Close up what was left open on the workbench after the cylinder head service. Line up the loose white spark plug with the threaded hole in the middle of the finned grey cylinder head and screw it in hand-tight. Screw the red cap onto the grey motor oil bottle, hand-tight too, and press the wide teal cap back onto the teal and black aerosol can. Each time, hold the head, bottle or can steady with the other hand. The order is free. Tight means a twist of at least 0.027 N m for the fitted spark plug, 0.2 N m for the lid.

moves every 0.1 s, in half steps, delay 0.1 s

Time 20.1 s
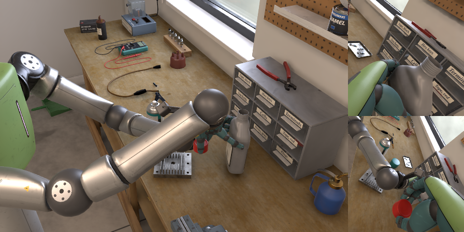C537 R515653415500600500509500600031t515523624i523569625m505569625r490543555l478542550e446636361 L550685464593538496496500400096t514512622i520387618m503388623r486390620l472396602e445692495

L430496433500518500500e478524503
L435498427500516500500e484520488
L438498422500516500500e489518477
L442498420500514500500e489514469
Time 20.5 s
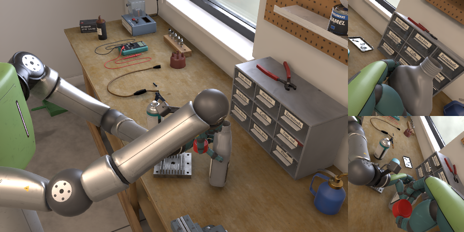C537 R515653415499600500509500600031t515523624i523569625m505569625r490543555l478542550e446636361 L534685449591538483482500402096t514512622i520387618m503388623r486390620l472395602e440698497

L446496419500512500500t500478503i499508503r502513503e493512465
L446496419500514500500e495510462
L448498423500512500500e493510463
L453500430500510500500e493508463
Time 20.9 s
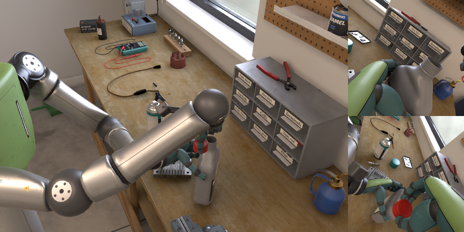C537 R515653415500600500509500600031t515523624i523569625m505569625r490543555l478542550e446636361 L521685429588538472470500405096t514512622i520387618m502388623r486390620l472395602e438701490

L459504439500510500500e491508469
L472512460500508500500e491508483
R500502500 L485520478
R500514500 L495522491
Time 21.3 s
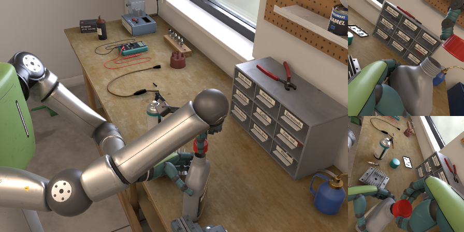C537 R515653415500600500509500600031t515523624i523569625m505569625r490543555l478542550e446636361 L513687417587538467465500406096t513512622i520387618m502388623r486390620l472395602e436703483

R500528500 L497520496
R500532500 L498512500t500479503i499508503m503515502r503514504
R500532500
R500520500
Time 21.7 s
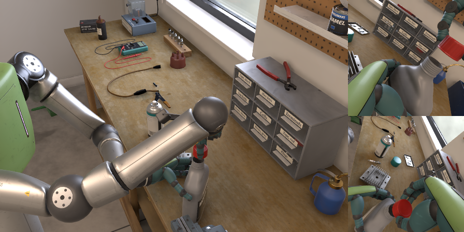C537 R515659415500600500509500600031t515523624i523569625m505569625r490543555l478542550e445640360 L512691417587537467465500407096t515512622i521387618m504388623r487390620l472395602e435704482

hold
Lt497479503m501514502r501512503
hold
R500502502
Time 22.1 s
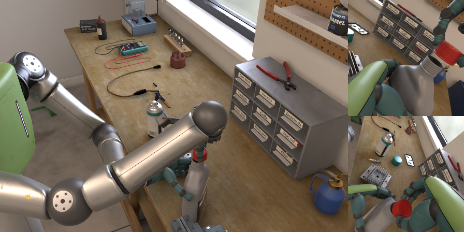C537 R515660415500600500509500600031t515523624i523569625m505569625r490543555l478542550e445641360 L512691416587537467464500407096t516513622i521387619m504389623r487391621l472395602e435704483

R497510505 Lt495479503m502513502r501511503
R495520505500500498500
R496520503
R498518500 Lt494479503r502510503
